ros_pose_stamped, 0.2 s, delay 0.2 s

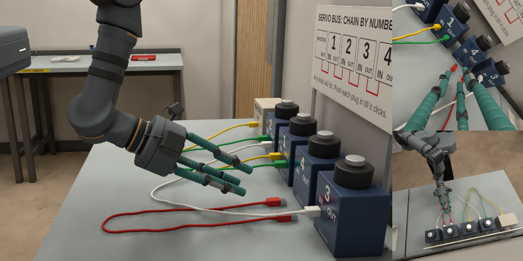R 563 26 863, 88 7 -47, 46 3 88, 36. Base. Camera 446 -684 1195, 5 95 -31, 100 -5 -1
pose: {position: {x: 0.5627, y: 0.0263, z: 0.8634}, orientation: {x: 0.581, y: 0.629, z: 0.381, w: 0.349}}
gripper: {position: 0.0361}
base: {forward: 0.0000, left: 0.0000, turn_left: 0.000}

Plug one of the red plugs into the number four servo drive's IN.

pose: {position: {x: 0.5881, y: 0.0316, z: 0.8508}, orientation: {x: 0.581, y: 0.629, z: 0.381, w: 0.349}}
